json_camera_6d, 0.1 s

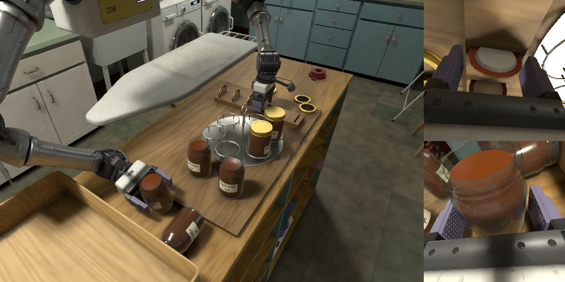R -149 143 787, 84 44 -32, -55 66 -51, 87. L 202 -150 1165, 0 78 62, -55 52 -65, 79. Base. Camera 658, 0 -78 -62
{"right": {"position": [-0.149, 0.143, 0.787], "rotation": [0.016, -0.602, -0.799, -0.546, 0.664, -0.511], "gripper": 0.087}, "left": {"position": [0.202, -0.150, 1.165], "rotation": [0.833, 0.346, -0.432, -0.554, 0.516, -0.654], "gripper": 0.079}, "base": [0.000, 0.000, 0.000]}

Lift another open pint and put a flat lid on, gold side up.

{"right": {"position": [-0.150, 0.143, 0.787], "rotation": [0.016, -0.602, -0.799, -0.547, 0.663, -0.511], "gripper": 0.059}, "left": {"position": [0.202, -0.150, 1.166], "rotation": [0.833, 0.346, -0.432, -0.553, 0.516, -0.654], "gripper": 0.051}, "base": [0.000, 0.000, 0.000]}
